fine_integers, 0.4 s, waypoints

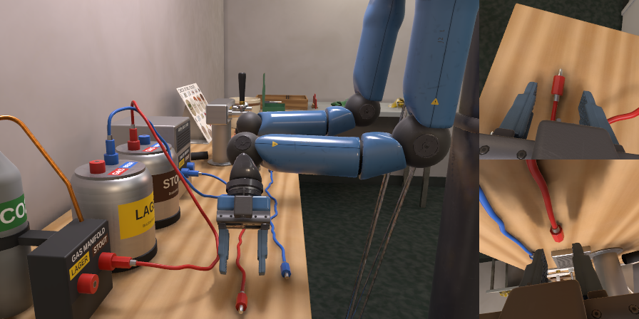R 441 -331 58, 4 -68 -73, 100 6 0, 34. L 397 329 59, -4 64 -77, 100 7 0, 55. Base. Camera 331 954 410, 11 -96 -25, -99 -11 0
44131,-33112,5812,17185,18347,-6779,3404,39673,32908,5918,-17492,-18679,-6322,5546,0,0,0

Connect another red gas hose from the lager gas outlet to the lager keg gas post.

44190,-35257,2321,17142,18347,-6696,2344,39575,35028,2259,-17461,-18723,-6383,2281,6,-10,-1
